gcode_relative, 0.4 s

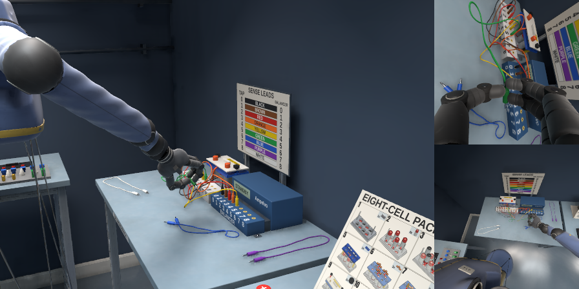R 624 -408 161, 62 40 -67, 77 -17 61, 1, tips 0 -14 159, 15 7 160, -15 12 161. Base. Camera 88 -1854 690, 39 89 -25, 91 -41 -2

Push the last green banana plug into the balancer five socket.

G91 G1 X39.1 Y-45.0 Z-14.0 A32.4 B2.4 C-15.5 S0.0
